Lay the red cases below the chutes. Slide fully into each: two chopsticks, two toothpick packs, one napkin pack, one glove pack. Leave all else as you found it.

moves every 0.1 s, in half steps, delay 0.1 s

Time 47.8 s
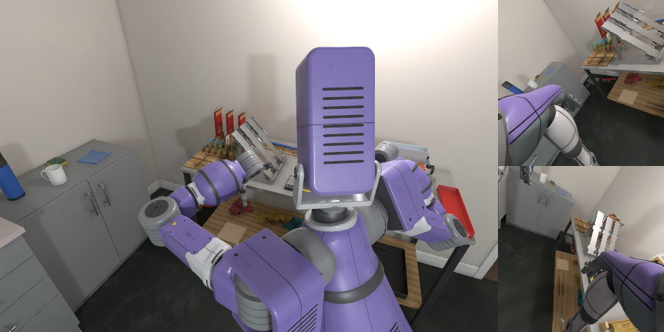C532 R588652454500600500439500579096t515488623i521606624m504606625r487607622e646648394 L486651444500600500561500421096t515512623i521394624m504394625r487393622e445613373

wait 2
Ri501500500r500489501
Ri502500500m501500500r500458494
Ri502500500m502500500r502437467
Rm502500500r503451448
Rr502480459
Rr501497480
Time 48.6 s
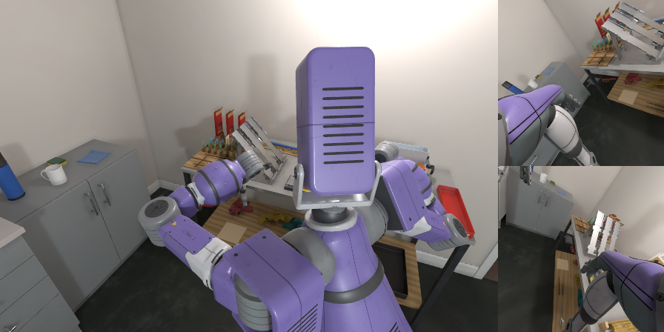C532 R588652454500600500439500579096t515488623i523605624m506606625r489542589e646648394 L486651444500600500561500421096t515512623i521394624m504394625r487393622e445613373

Rr500499493
Rr500500495
Lm500502500
Li498500500m500519499r500511501
Li496500500m500544485r500542494
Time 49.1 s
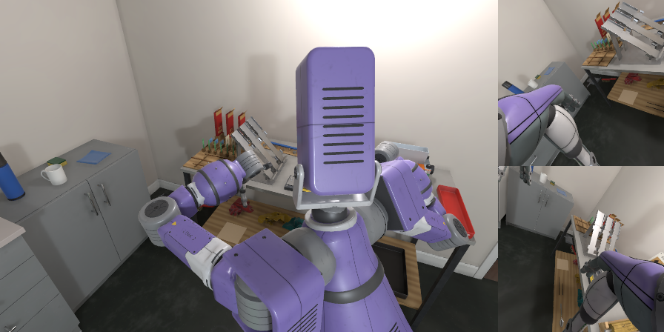C532 R588652454500600500439500579096t515488623i523606624m506606625r490540567e646648394 L486651444500600500561500421096t515512623i521394624m504394625r487393622e445613373

Li495500500m502554462r502563467
Lm502539457r503549448
Li498500500m502516470r502521457
Lr501502478
Lm500501494r500500492
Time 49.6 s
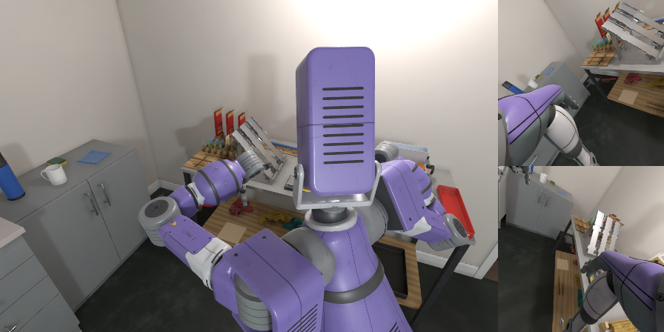C532 R588652454500600500439500579096t515488623i523606624m506606625r490540566e646648394 L486651444500600500561500421072t515512623i516396624m506456581r490460574e445613373

Lm500500496
R500490500 Lm500500497
R500472500
R500456500
R500444500
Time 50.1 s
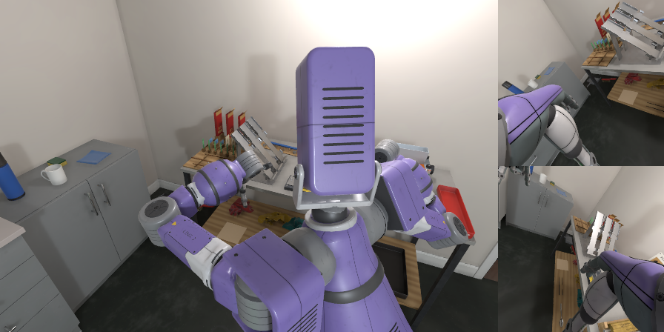C532 R588649454500600500439500579096t515488623i523606624m506606625r490540566e646647396 L486651444500600500561500421072t515512623i515394624m506456575r490460566e445613373

R500446500
R500458500
R500474500
hold
hold
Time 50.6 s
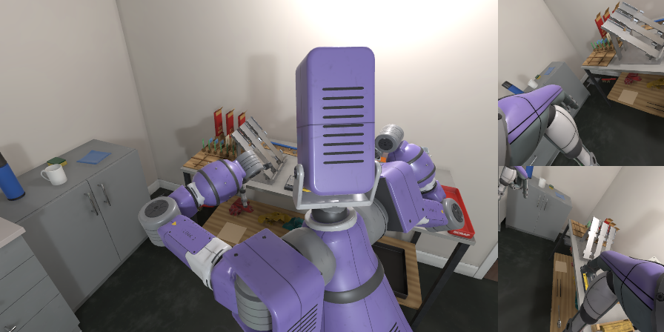C532 R588637454500600500439500579096t515488623i523606624m506606625r490540566e647640405 L486651444500600500561500421072t515512623i515394624m506456574r490460566e445613373

hold
B501501500
B504502498
B509504496
B513506494
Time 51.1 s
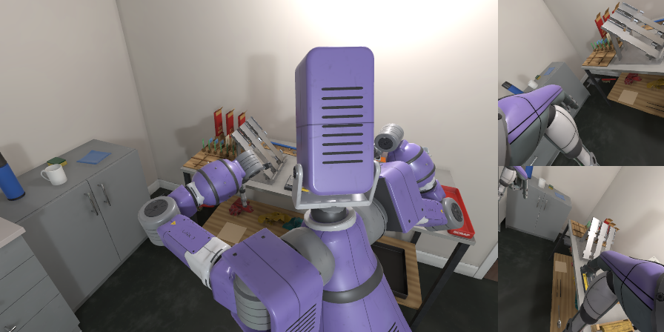C532 R588637454500600500439500580096t515488623i523606624m506606625r490540566e647640405 L485651444500600500561500420072t515512623i515394624m506456574r490460566e445613374

B517508493
B522510491
B526512489
B529514487
B534516485
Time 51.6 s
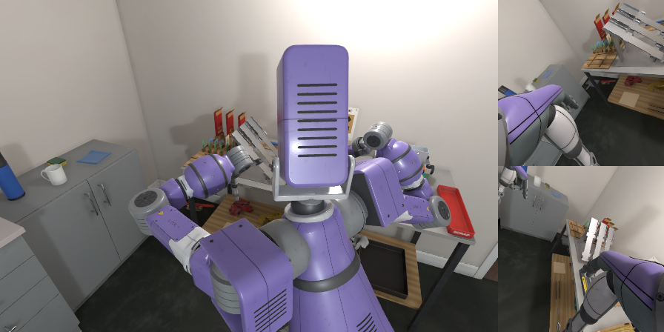C532 R581637458500600500442500581096t515488623i523606624m506606625r490540566e639640408 L479651451500600500558500419072t515512623i515394624m506456574r490460566e436613382

B537517484
B541519482
B544520481
B547522480
B550523479
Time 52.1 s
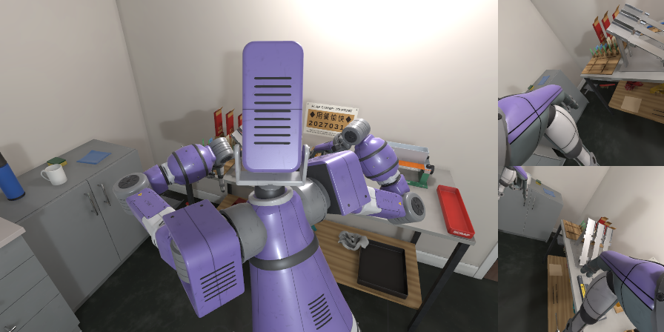C532 R566637468500600500448500585096t515488623i523606624m506606625r490540566e622640413 L464651469500600500552500415072t515512623i515394624m506456574r490460566e418613401

B553524477
B555525476
B559527474
B560527474
B561527474
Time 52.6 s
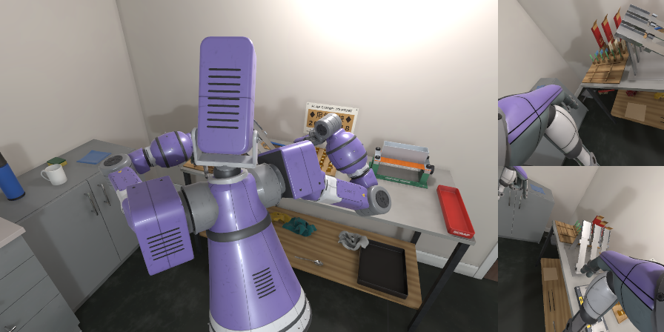C532 R549637483500600500456500590096t515488623i523606624m506606625r490540566e600640422 L446651493500600500544500410072t515512623i515394624m506456574r490460566e395613429

B563528473
B566530471
B567530471
B568530471
B567530471
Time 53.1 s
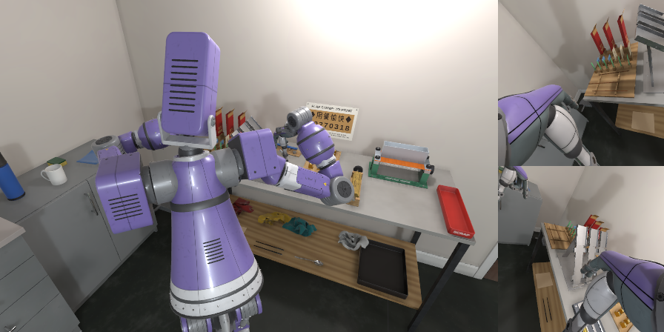C532 R530637502500600500466500594096t515488623i523606624m506606625r490540566e575640436 L429651523500600500534500406072t515512623i515394624m506456574r490460566e372613464

B566530471
B568531471
B568530471
B567530472
B566530472
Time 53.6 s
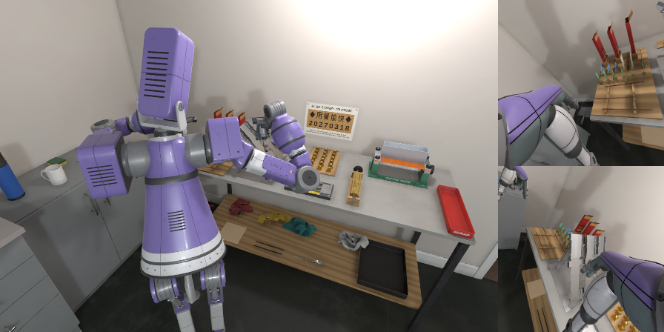C532 R514637521500600500475500597096t515488623i523606624m506606625r490540566e550640453 L416651552500600500525500403072t515512623i515394624m506456574r490460566e351613503

B564529472
B563528473
B562528473
B560527474
B557526475
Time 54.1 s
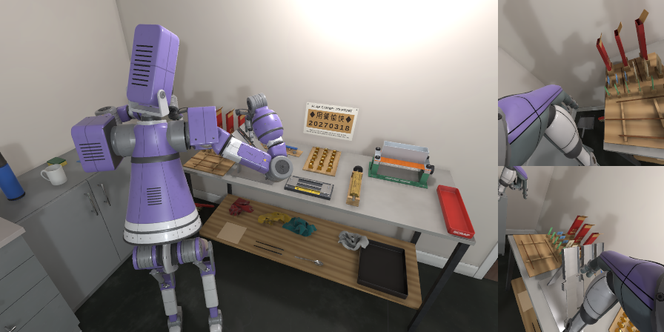C532 R499637545500600500487500599096t515488623i523606624m506606625r490540566e528640472 L405651587500600500513500401072t515512623i515394624m506456574r490460566e336613542

B555525476
B552524477
B548522479
B546521480
B542519482
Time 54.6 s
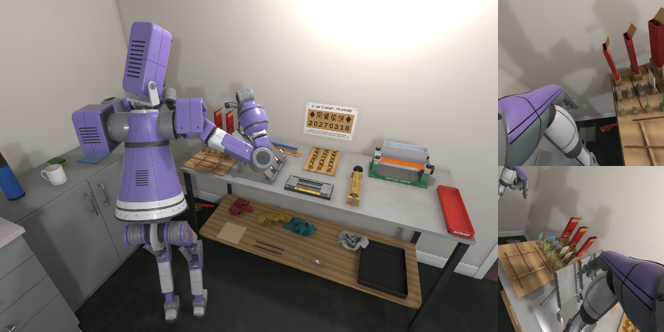C532 R490637563500600500495500600096t515488623i523606624m506606625r490540566e511640489 L400651612500600500505500400072t515512623i515394624m506456574r490460566e327613577

B539518483
B535516485
B532515487
B528513488
B523511490
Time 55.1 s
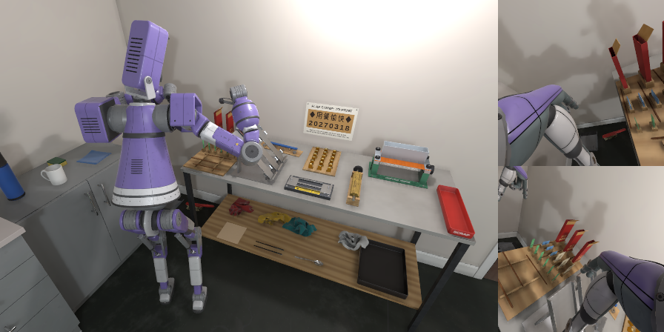C532 R483637578500600500501500600096t515488623i523606624m506606625r490540566e501640502 L397651634500600500499500400072t515512623i515394624m506456574r490460566e322613601

B519509492
B515507494
B511505495
B506503497
hold
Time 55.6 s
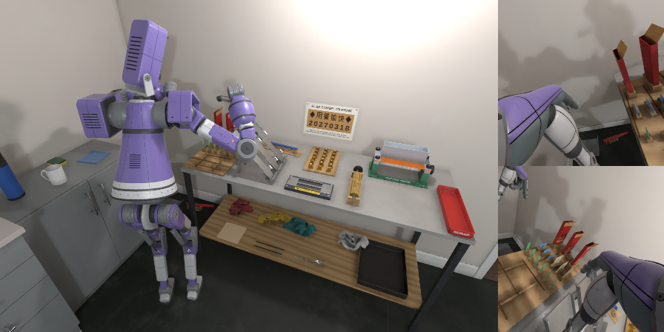C532 R481637585500600500504500600096t515488623i523606624m506606625r490540566e496640509 L396651642500600500496500400072t515512623i515394624m506456574r490460566e320613613

hold
hold
hold
hold
hold
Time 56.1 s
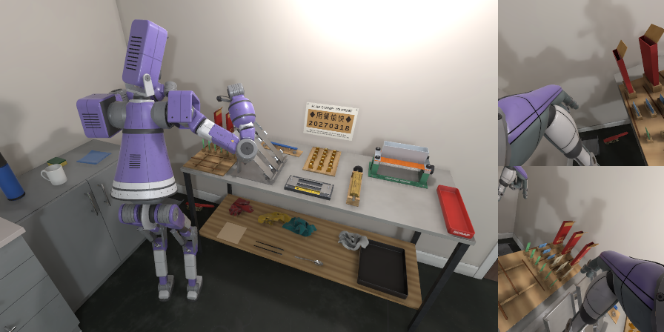C532 R481637584500600500504500600096t515488623i523606624m506606625r490540566e496640509 L396651642500600500496500400072t515512623i515394624m506456574r490460566e320613614

hold
R508504522500502504500t500503501i500497501m500497500 Lt500497501i500503501
R518508550500506510500t500505502i500495502r500500499 Lt500491502i500508502
R528510578500510516500t500516504i500489503m500492501r500500497 Lt500489501i500511501
R534512598502512520500t500504501i500497501m500497500r500500499 Lt500488500i500513500
R538516610502512522500t500497499i501503499m500500499r500500501 Lt500490500i500511500
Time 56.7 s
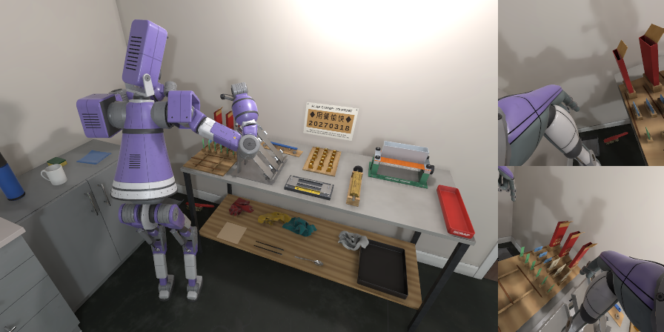C532 R483638591495600499507501600096t515492624i523602626m506603625r490540566e499636513 L396651642500600500496500400063t515506625i515401625m506456574r490460566e320613614

R540518616502514522500m500502499 Lt500489500i500512500
R542516616504514522500i500504499 Lt500487500i500513500
R540516616504514524500 Lt500489500i500512500
R540518616502514524500 Lt500490500i500512500
R542518616502516524500 Lt500491500i500512500
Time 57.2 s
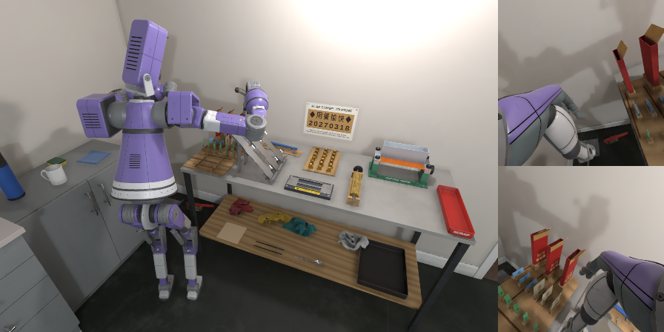C532 R493642622473596501518504598094t515492624i524600626m506602625r490540566e506618529 L396651642500600500496500400034t515488625i515421625m506456574r490460566e320613614

R540522616504518524500e492390598 Lt500491500i500512500
R534530612504518526500e476428612 Lt500490500i500505500
R514550598504520530500 Lt500495500
R496562574504522530500 Lt500491498i501511497m500500499r500499499
R486560544504518526500 Lt500498500i500503500m500501500r500499500
